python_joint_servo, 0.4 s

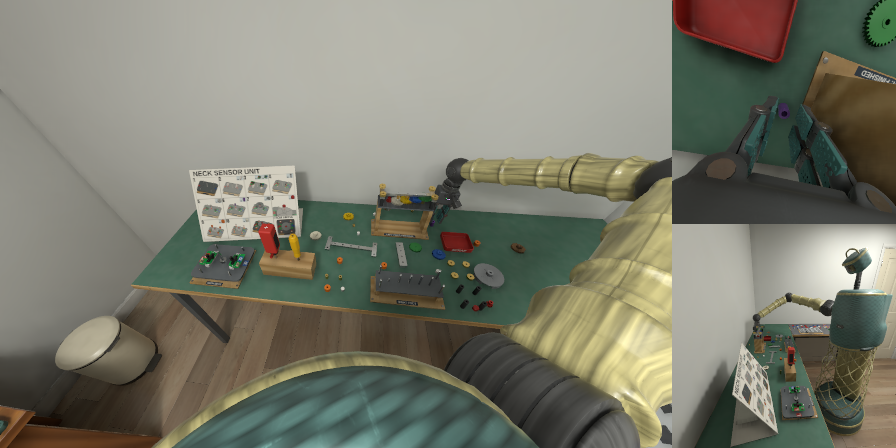R joints 147 77 8 90 -75 -62 32, 612 -751 55, 4 7 -100, 52 85 8, 26. Torso joints 672. Base. Head -24 44. Camera 125 -63 726, 66 -28 -70, -41 -91 -2
arm.servo_j([2.557, 1.343, 0.134, 1.574, -1.302, -1.079, 0.556])
arm.gripper.move(0.026)
torso.move(0.672)
base.move(0.000, 0.000, 0.000)
head.move(-0.426, 0.766)

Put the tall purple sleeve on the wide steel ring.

arm.servo_j([2.512, 1.339, 0.151, 1.569, -1.297, -1.052, 0.553])
